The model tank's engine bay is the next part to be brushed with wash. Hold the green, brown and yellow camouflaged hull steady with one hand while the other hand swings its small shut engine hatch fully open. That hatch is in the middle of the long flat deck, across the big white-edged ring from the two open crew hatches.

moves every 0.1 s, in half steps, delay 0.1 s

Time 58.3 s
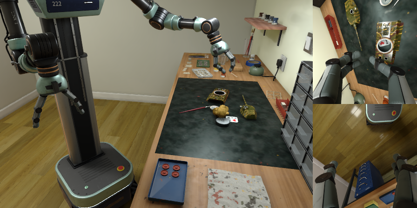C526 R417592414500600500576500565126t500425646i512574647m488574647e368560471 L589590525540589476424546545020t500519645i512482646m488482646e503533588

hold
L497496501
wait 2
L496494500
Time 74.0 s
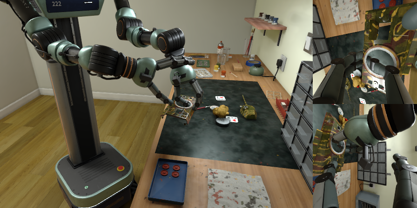C526 R515563412590537523538408498126t500425645i512574647m488574647e404540453 L530590424532593480414537535000t500508644i512491646m488491646e469536505

hold
hold
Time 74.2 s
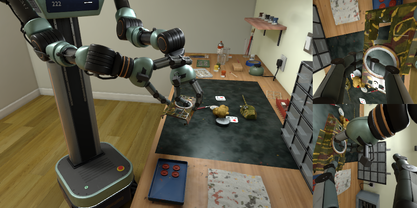C526 R514562412590537523538408498126t500425645i512574647m488574647e403541453 L530590424532593480414537535000t500508644i512491646m488491646e470536505

R499496502
hold
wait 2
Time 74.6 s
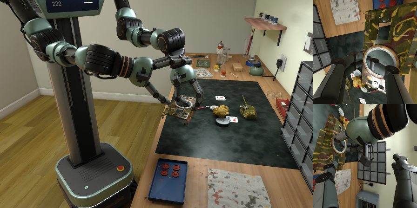C526 R514562412590537523538408498126t500425645i512574647m488574647e403541453 L530590424532593480414537535000t500508644i512491646m488491646e470536505

L505494515
L512492527
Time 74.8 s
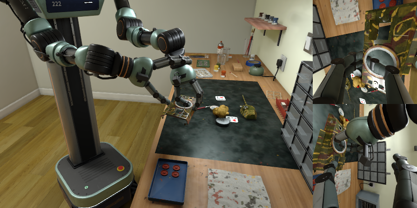C526 R514562412590537523538408498126t500425645i512574647m488574647e403541453 L530590424532593480414537535000t500508644i512491646m488491646e470536505

L520490539
L527488548498502499500
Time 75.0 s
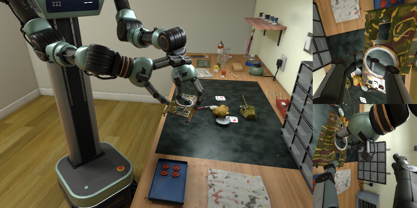C526 R514562412590537523538408498126t500425645i512574647m488574647e403541453 L532590428532592480414538535000t500508644i512491646m488491646e470537506

L532486557
L537484566
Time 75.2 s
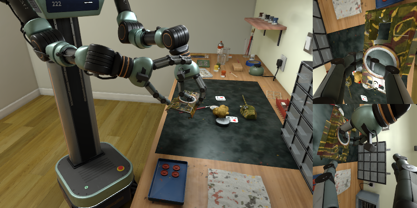C526 R514562412590537523538408498126t500425645i512574647m488574647e403541453 L535589433532592479414538535000t500508644i512491646m488491646e470540510

L544484575
L549486584499502497500
